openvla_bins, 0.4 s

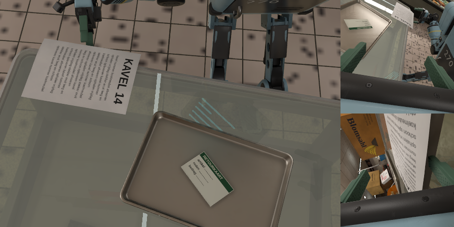R -240 -197 1276, 8 98 -20, -5 20 98, 110. L 432 -39 984, -92 -1 40, 11 -97 23, 110. Camera 1949, 3 -44 -90

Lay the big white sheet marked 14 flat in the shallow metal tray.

128 130 127 128 128 128 255 128 128 128 128 128 128 255
